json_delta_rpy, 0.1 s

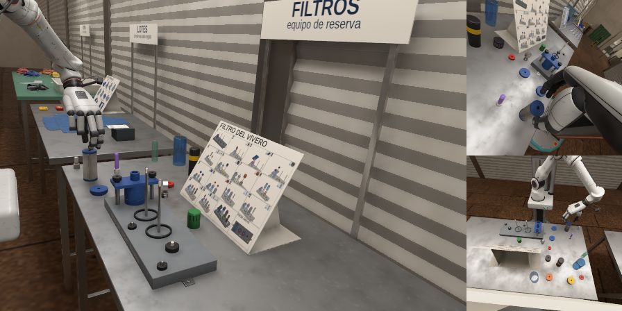R 421 359 149, 0 0 -100, 18 -98 0, 66, tips 21 23 176, 34 110 178, 9 110 178, -14 57 93, -31 56 84. Base. Camera 196 -915 507, 53 79 -29, 84 -53 9

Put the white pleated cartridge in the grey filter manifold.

{"arm": {"position": {"x": -1.3, "y": -0.7, "z": -6.0}}}
